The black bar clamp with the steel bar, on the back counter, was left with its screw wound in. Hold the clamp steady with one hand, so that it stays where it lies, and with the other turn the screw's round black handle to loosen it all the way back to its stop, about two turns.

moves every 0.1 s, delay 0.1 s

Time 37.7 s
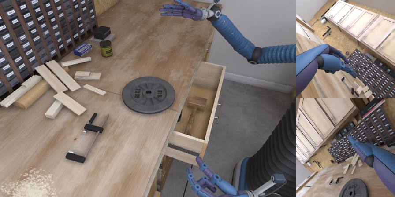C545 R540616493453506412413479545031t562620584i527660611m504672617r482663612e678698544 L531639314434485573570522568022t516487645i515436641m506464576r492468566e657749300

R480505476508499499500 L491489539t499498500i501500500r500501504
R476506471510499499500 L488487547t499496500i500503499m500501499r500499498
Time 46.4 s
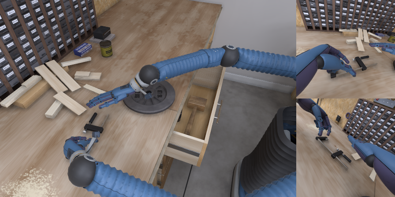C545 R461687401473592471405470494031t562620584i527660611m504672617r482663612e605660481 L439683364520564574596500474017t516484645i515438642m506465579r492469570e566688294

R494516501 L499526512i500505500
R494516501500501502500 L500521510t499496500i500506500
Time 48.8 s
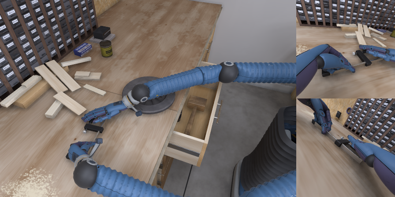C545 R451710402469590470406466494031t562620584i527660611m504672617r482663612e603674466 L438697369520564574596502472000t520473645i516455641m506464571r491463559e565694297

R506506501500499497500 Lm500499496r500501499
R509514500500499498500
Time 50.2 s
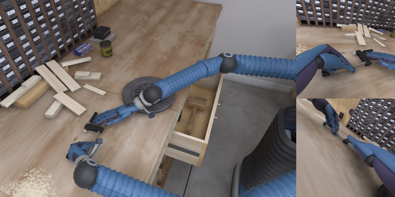C545 R466710399471591471406468493030t562620584i527661612m505668622r482660615e606671485 L438697369520564574596502472000t520473645i516455641m506463568r491463558e565694298

R498481500499500499500m500504495r500495505
R490480501499501503500r500501499
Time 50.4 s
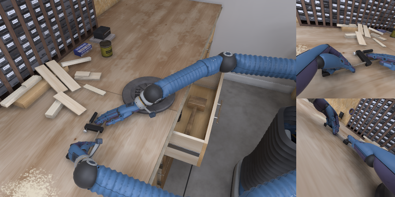C545 R466707399472591471405469493030t562620584i527661611m504669621r482655621e606669485 L438697369520564574596502472000t520473645i516455641m506463568r491463558e565694297

R485487503499501505500m500502498r500506493
R481497506499501504500m500501499r500507492
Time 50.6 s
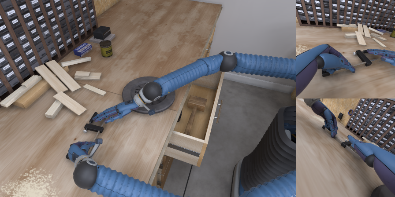C545 R464703399469590470406466494031t562620584i527661611m505671618r482656620e605668483 L438697369520564574596502472000t520473645i516455641m506463568r491463558e565694297

R478507508r500506494
R475513509500500500500
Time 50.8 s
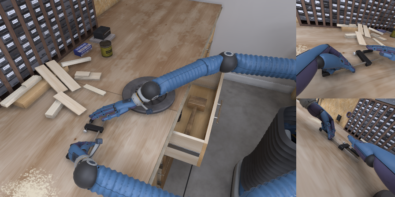C545 R459703400467589470407464494031t562620584i527661611m505672618r482661614e604670479 L438697369520564574596502472000t520473645i516455641m506463568r491463558e565694297

R479516507500500498500
R487516506501499496500
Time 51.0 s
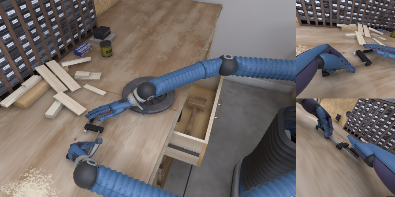C545 R454706402468590470407464494032t562620584i527661611m505672618r481663612e603672472 L438697369520564574596502472000t520473645i516455641m506463568r491463558e565694297

R498517503501499495500
R507519501
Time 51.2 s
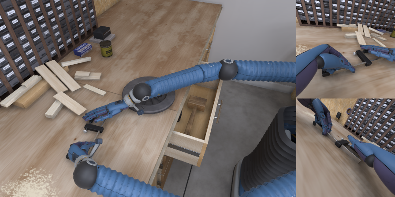C545 R452710402471591470406468493032t562620584i527661611m505672618r482663612e603673468 L438697369520564574596502472000t520473645i516455641m506463568r491463558e565694297

R511517499r499500500
R510513499r499495506
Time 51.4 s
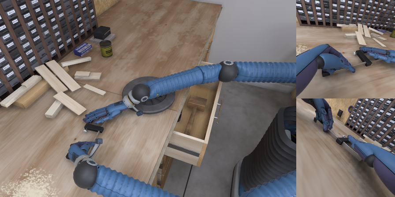C545 R454712403471591471405468493034t562620584i528664608m505674615r482669604e603674471 L438697369520564574596502472000t520473645i516455641m506463568r491463558e565694297

R511508497i499497504m499497504r499493509
R514505496i498496504m499496505r499489513
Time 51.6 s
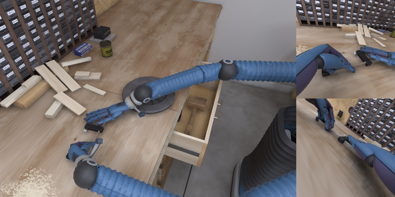C545 R455713403470591471406467492035t562620584i529664608m505677612r482670602e604674474 L438697369520564574596502472000t520473645i516455641m506463568r491463558e565694297

R516502495r499489514
R517501495i499495505m500494508r499488515
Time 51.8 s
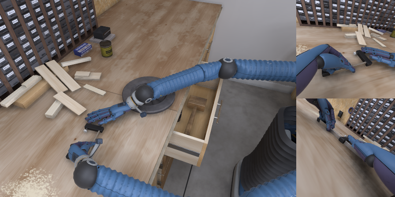C545 R457712402470591471406467492035t562620584i527663608m504677611r482669603e604673478 L438697369520564574596502472000t520473645i516455641m506463568r491463558e565694297

R517500494r500487516
R517499494i500501500m501492510r500485518
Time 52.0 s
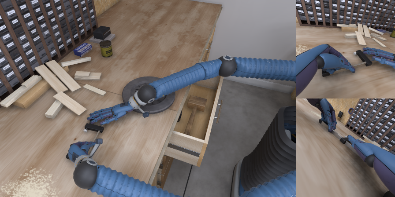C545 R460711401470591471406467493034t562620584i527660612m503678610r481670602e605672481 L438697369520564574596502472000t520473645i516455641m506463568r491463558e565694297

R517500494m501490512r501485518
R515503496i500501499m502489513r501484518
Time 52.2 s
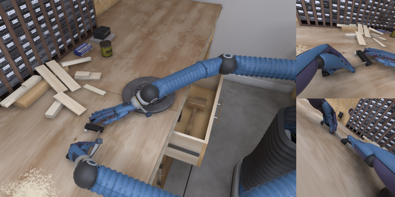C545 R463709400470591471406467493033t562620584i527661611m504676613r481668605e606671484 L438697369520564574596502472000t520473645i516455641m506463568r491463558e565694297

R510499498r500487514
R504487499m500502498r500496504
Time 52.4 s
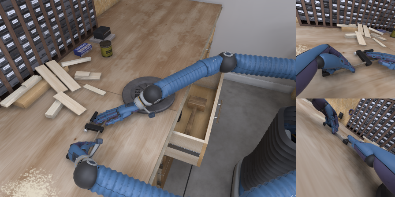C545 R466710399471591471406467493029t562620584i527661611m505668623r482660616e606671486 L438697369520564574596502472000t520473645i516455641m506463568r491463558e565694297

R498481500499500499500m499505495r500498502
R490481502499501503500m499504495r500503497
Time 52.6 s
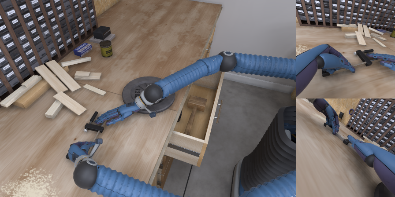C545 R467707399472591471405468493030t562620584i527661611m505669621r482655620e606668485 L438697369520564574596502472000t520473645i516455641m506463568r491463558e565694297

R489487502499501504500r500506494
R494494501m500501499r500506494
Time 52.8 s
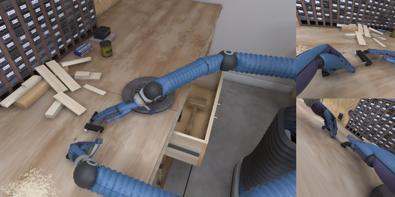C545 R464703399469590470406466494031t562620584i527661611m504671619r482658618e606668484 L438697369520564574596502472000t520473645i516455641m506463568r491463558e565694297

hold
hold
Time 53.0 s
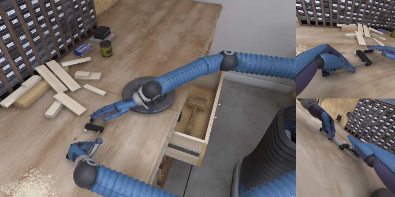C545 R463702399468590470407465494032t562620584i527661611m504673617r482662613e605667484 L438697369520564574596502472000t520473645i516455641m506463568r491463558e565694297

hold
hold
hold
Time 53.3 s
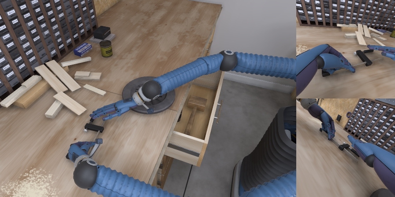C545 R463702399468590470407465494032t562620584i527661611m504673618r482663613e605667484 L438697369520564574596502472000t520473645i516455641m506463568r491463558e565694297

R499502501
R498503501
R498503500
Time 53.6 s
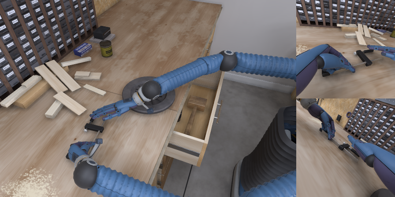C545 R463703399468590470407465494032t562620584i527661611m504673618r482663613e605668483 L438697369520564574596502472000t520473645i516455641m506463568r491463558e565694297

hold
hold
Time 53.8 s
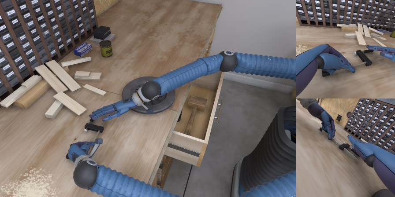C545 R462703399468590470407465494032t562620584i527661611m504673618r482663613e605668483 L438697369520564574596502472000t520473645i516455641m506463568r491463558e565694297

hold
R492503506499501501500
R484507510
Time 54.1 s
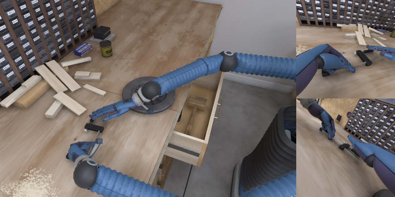C545 R462703399468590470407464494032t562620584i527661611m504673618r482663613e605668482 L438697369520564574596502472000t520473645i516455641m506463568r491463558e565694297

R479512511
R479514508501500499500
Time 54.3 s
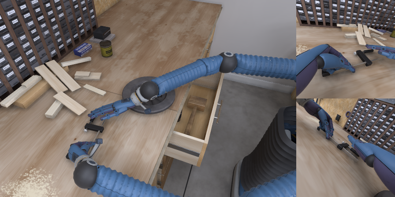C545 R458705402467589470407464495032t562620584i527661611m504673618r482663613e604670478 L438697369520564574596502472000t520473645i516455641m506463568r491463558e565694297

R485515506501499497500
R494515504501499495500
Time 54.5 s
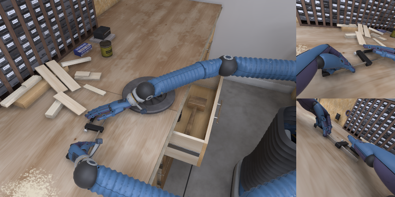C545 R454708403468590470406465494032t562620584i527661611m504673618r482663613e603672472 L438697369520564574596502472000t520473645i516455641m506463568r491463558e565694297

R503518502
R509519499500500498500r500501499
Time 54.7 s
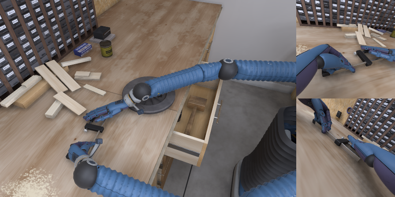C545 R453711404472591470405469494032t562620584i527661611m504673617r482664610e603673471 L438697369520564574596502472000t520473645i516455641m506463568r491463558e565694297

R510517499m500501498r500497504
R511512497i500497504r499493509
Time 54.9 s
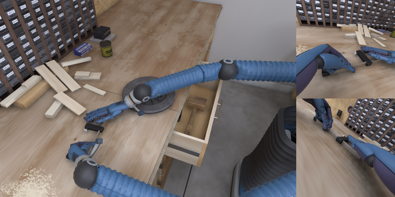C545 R454712404471591471406468493036t562620584i528664607m505678611r483671602e604674473 L438697369520564574596502472000t520473645i516455641m506463568r491463558e565694297

R512508496m500496505r498491511
R514504496i498495506m500494507r498490513
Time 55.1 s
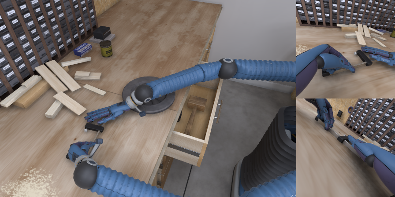C545 R456713403470591471406467493036t562620584i528665607m504678610r482672600e604673476 L438697369520564574596502472000t520473645i516455641m506463568r491463558e565694298

R515502495i498494507m500493508r498490512
R516501495i499493507m500492509r498489513
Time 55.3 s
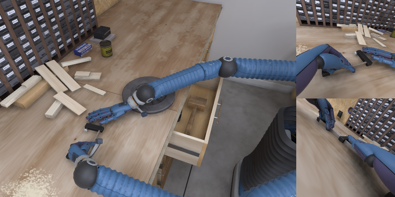C545 R458712403470591471406467493035t562620584i527662609m504678610r481670601e605672479 L438697369520564574596502472000t520473645i516455641m506463568r491463558e565694297

R516500495i500498502r499488515
R516500495i501502498m501491511r499487517
